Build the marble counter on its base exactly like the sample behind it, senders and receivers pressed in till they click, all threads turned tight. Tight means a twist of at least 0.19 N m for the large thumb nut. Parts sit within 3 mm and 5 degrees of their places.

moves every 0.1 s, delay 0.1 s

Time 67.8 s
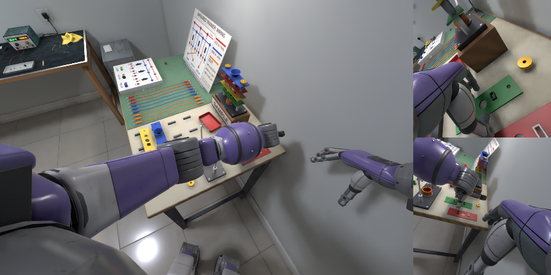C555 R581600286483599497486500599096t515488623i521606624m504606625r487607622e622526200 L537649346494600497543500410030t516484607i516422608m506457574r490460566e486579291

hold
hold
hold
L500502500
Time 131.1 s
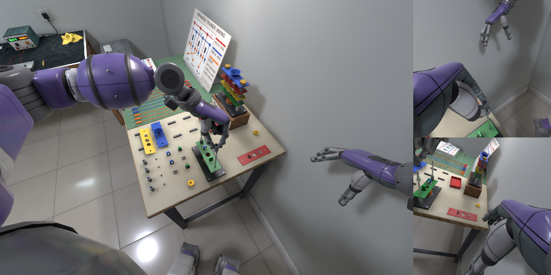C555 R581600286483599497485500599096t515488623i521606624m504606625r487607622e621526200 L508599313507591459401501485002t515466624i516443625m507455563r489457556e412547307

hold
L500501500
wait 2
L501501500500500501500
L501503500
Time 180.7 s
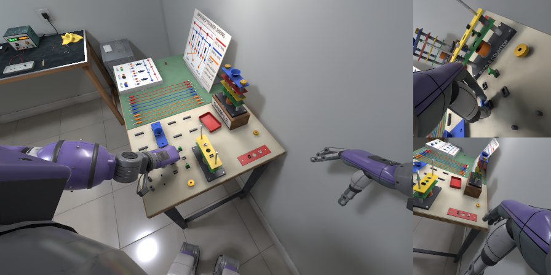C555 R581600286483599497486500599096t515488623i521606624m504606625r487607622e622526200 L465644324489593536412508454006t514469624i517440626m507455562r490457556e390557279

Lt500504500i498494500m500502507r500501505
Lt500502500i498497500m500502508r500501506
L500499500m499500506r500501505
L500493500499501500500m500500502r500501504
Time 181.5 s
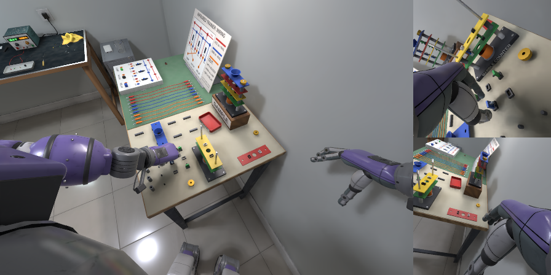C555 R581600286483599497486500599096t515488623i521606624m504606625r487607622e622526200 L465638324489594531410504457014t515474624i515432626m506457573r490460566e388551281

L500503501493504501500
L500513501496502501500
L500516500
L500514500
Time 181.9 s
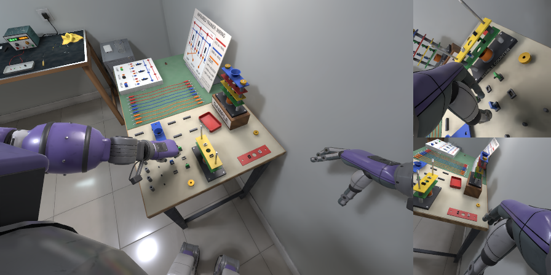C555 R581600286483599497486500599096t515488623i521606624m504606625r487607622e622526200 L465640324489596524408500461014t515474624i515432626m506457574r490460566e390551283

L500510500
L500505500
L500502500
hold
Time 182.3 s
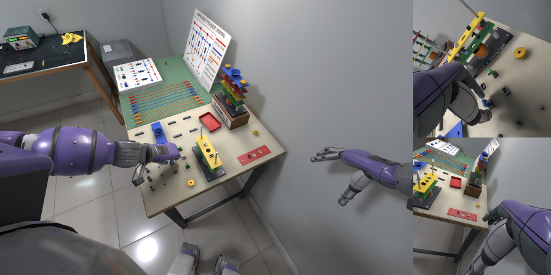C555 R581600286483599497486500599096t515488623i521606624m504606625r487607622e622526200 L465643324489596524408500460014t515474624i515432626m506457574r490460566e390553283

hold
L501500500499499499500t500497500i500504500
Lt500495500i500506500
Lt500495500i500506500
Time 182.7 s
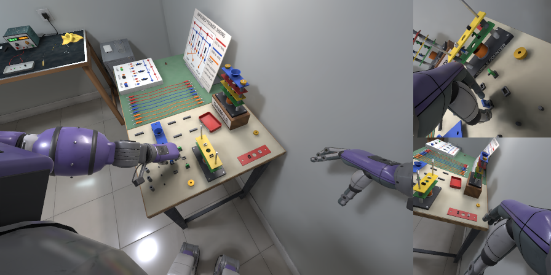C555 R581600286483599497486500599096t515488623i521606624m504606625r487607622e622526200 L465644324490597523408500460012t515473624i515434626m506457574r490460566e390553283

Lt500496500i500507500
Lt500496500i501506500
Lt500496500i501507500
Lt500499500i500503499
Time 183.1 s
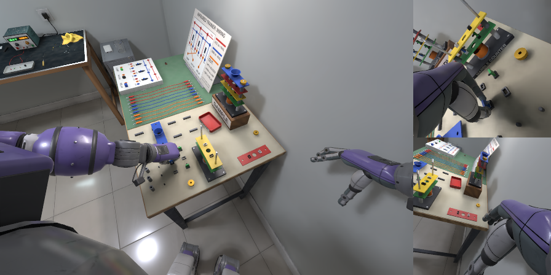C555 R581600286483599497486500599096t515488623i521606624m504606625r487607622e622526200 L465643324490597523409500460004t515468625i516441627m506457574r490460566e390553283

Lt501494498i502509497m500500499
Lt501487495i502514494m500500497r500500497
Lt502482494i503517493
L500498500m500500497r500500497
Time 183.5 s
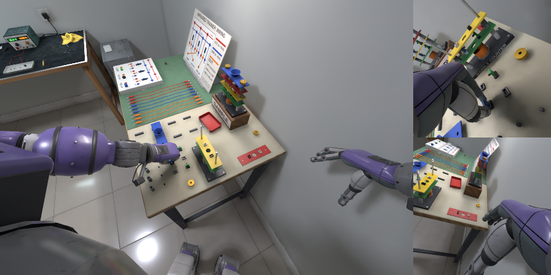C555 R581600286483599497486500599096t515488623i521606624m504606625r487607622e622526200 L465643324490597523409500460002t515467624i516443626m506457572r490460564e390553283

L501487500i503517493m500500497r500500497
L505474500m500500497
L515462501m500500497r500500497
L526456501
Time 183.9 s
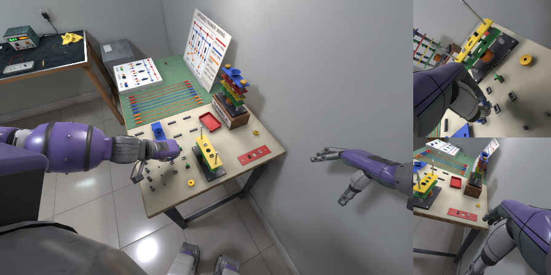C555 R581600286483599497486500599096t515488623i521606624m504606625r487607622e622526200 L468634324490597523409500460002t515467624i516443625m506457568r490460560e389549284

L535453502m500500497r500499497
L540456504500499500500
L545465509m500500497r500499498e525507529
L548475514e533512534
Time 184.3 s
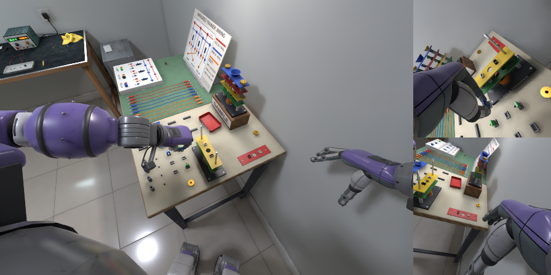C555 R581600286483599497486500599096t515488623i521606624m504606625r487607622e622526200 L484617326490597523409500459002t515467624i516443625m507456565r490459557e395549292

L545491516m500499498r500499499e536515531
L538504515
L524511511
L510514506
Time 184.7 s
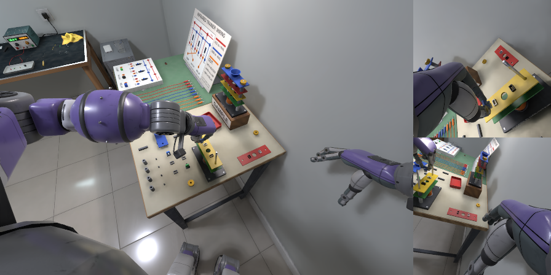C555 R581600286483599497486500599096t515488623i521606624m504606625r487607622e621526200 L499616331489597523409500459002t515467624i516443625m507455563r490458556e408555302

L502510501
L500504500
hold
hold
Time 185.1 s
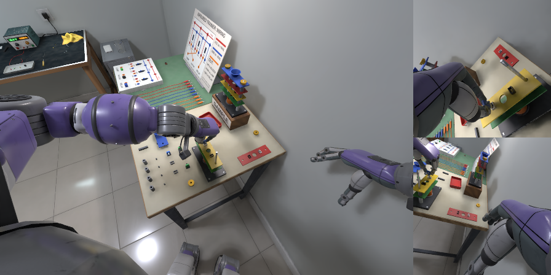C555 R581600286483599497486500599096t515488623i521606624m504606625r487607622e622526200 L500619332490597523409500459002t515467624i516443625m507455563r490458556e409557302

L501500501499499502500
L503500502498498504500
hold
hold
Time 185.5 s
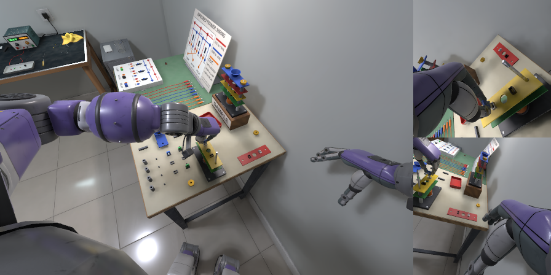C555 R581600286483599497486500599096t515488623i521606624m504606625r487607622e622526200 L500619332486597521410496457002t515467624i516443625m507455563r490458556e412557303

hold
hold
L499501501499500500500
hold
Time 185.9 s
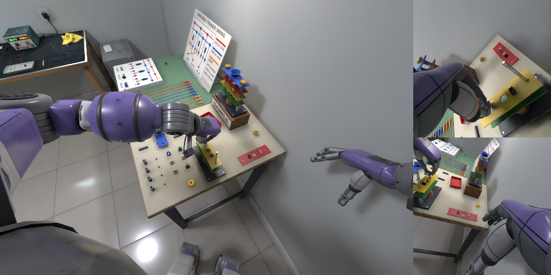C555 R581600286483599497486500599096t515488623i521606624m504606625r487607622e622526200 L500619332486597521410496457002t515467624i516443625m507455563r490458556e412557303

L499503501
L500504500
L500505499500500499500
L500504498
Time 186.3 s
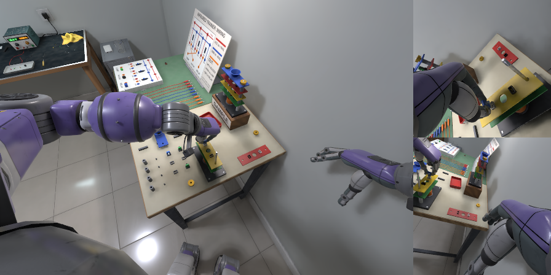C555 R581600286483599497486500599096t515488623i521606624m504606625r487607622e622526200 L500620332486597521410496457002t515467624i516443625m507455563r490458556e412557303

L499505497500500499500
L500505497500500499500
L500505497t504482494i503516494r499499500
hold
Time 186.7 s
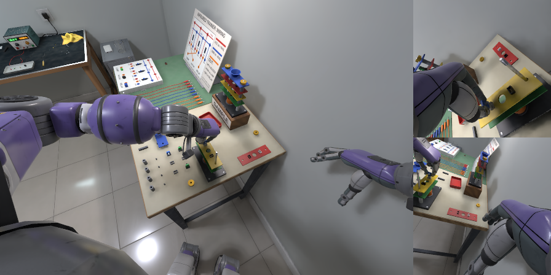C555 R581600286483599497486500599096t515488623i521606624m504606625r487607622e622526200 L500621332488597521410498457002t513466624i516443625m507455563r490457556e411558302

hold
L500504497499499500500t506475490i504525489
Lt507469486i506531484
L500505497500499500500i506532483
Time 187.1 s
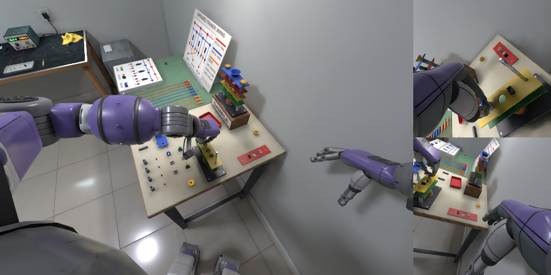C555 R581600286483598497486500599096t515488623i521606624m504606625r487607622e622526200 L500621332488597521410498456001t513465623i517443626m507455563r489457556e411558302

L499505497500498500500t507469485i506533482
hold
hold
L499505497500500498500
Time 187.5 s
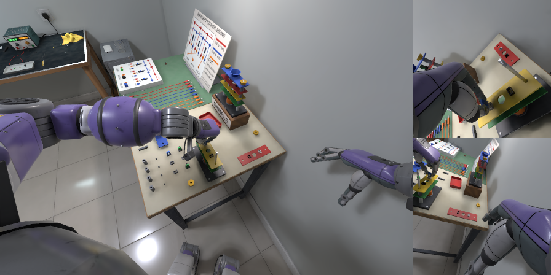C555 R581600286483598497486500599096t515488623i521606624m504606625r487607622e622526200 L500621332488597521411499455000t513464623i516442626m507455563r489457556e411559302

L498506497502499495500
L497506496503498494500t509470486
L497507496502499495500
L498506496501500497500
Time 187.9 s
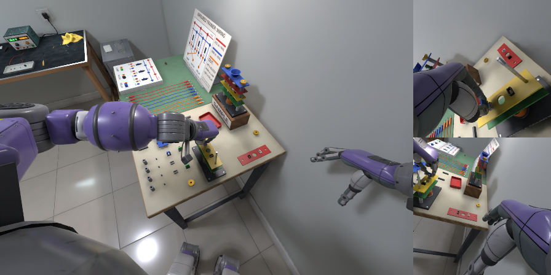C555 R581600286483599497486500599096t515488623i521606624m504606625r487607622e622526200 L500621332494597525412506453000t513464623i516442626m507455563r489457556e409560300

hold
hold
hold
L499507497499500500500
L499508497499500499500
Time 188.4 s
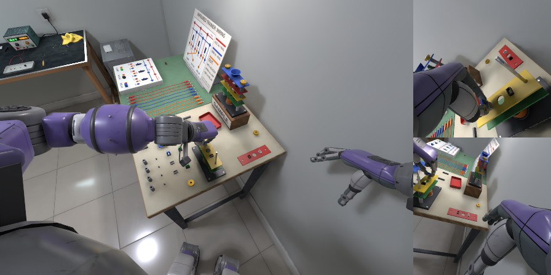C555 R581600286483598497486500599096t515488623i521606624m504606625r487607622e622526200 L500622331496596526412509453000t513464623i516442626m507455563r489457556e407560298

L498509497500499499500
hold
L499506497499500500500
hold
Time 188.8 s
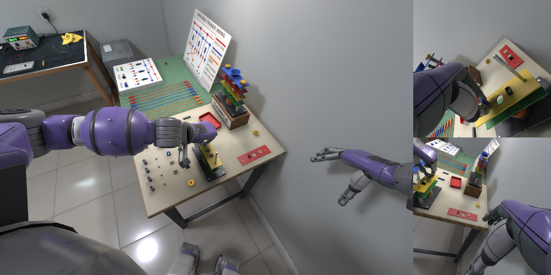C555 R581600286483598497486500599096t515488623i521606624m504606625r487607622e622526200 L500622331497596527413511453000t514464623i516442626m507455563r489457556e407561297

hold
L500504499498502503500t510470486
L500501501496504506500
L501501502496504506500
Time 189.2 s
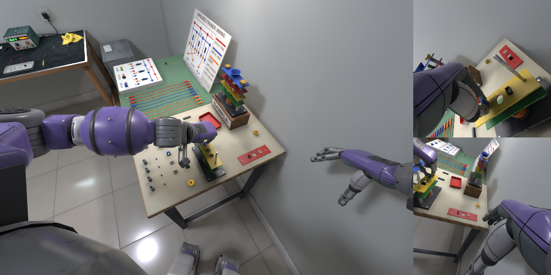C555 R581600286483599497486500599096t515488623i521606624m504606625r487607622e622526200 L500622331497596526412509454000t514464623i516442626m507455563r489457556e407561298

L501501502497503505500
L501500501497502504500
L501500500498501503500
L501500499499501502500
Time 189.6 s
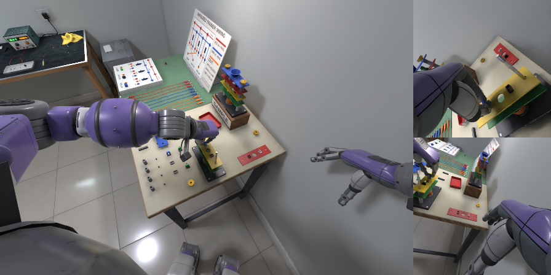C555 R581600286483599497486500599096t515488623i521606624m504606625r487607622e622526200 L500622332490597522409500458001t518465624i516443626m507455563r489457556e410558302

hold
Lt505469485
hold
L500501500500501500500
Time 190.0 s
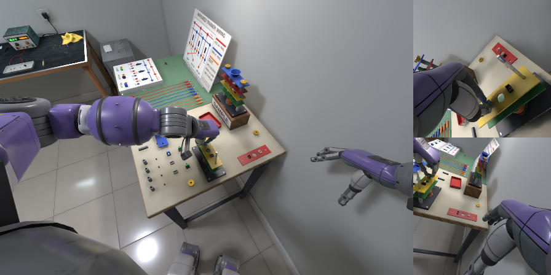C555 R581600286483599497486500599096t515488623i521606624m504606625r487607622e622526200 L500622332489597522409499459001t518465624i516443626m507455563r489457556e410558302

L499501500500508500500
L498502501500515500500t504469486i507533482
L499502501500512500500
hold
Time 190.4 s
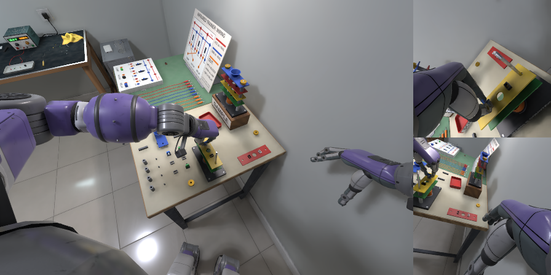C555 R581600286483599497486500599096t515488623i521606624m504606625r487607622e622526200 L500622332492597523404499472001t519465624i516443626m507455563r489457556e409555302

L500501500499496500500
L500500499499491500500e503503501
L501500499500492500500t501470486
hold
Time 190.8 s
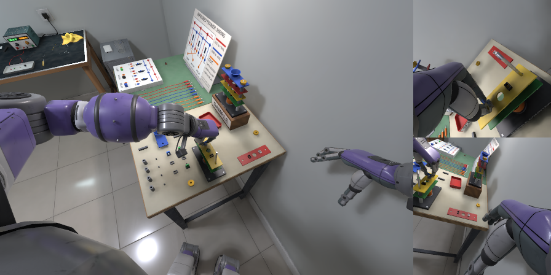C555 R581600286483598497486500599096t515488623i521606624m504606625r487607622e622526200 L500622332491597522406499465001t518465624i516443626m507455563r489457556e410556302

L500500500500499500500
hold
hold
L499502500500510500500
L498502500500518500500
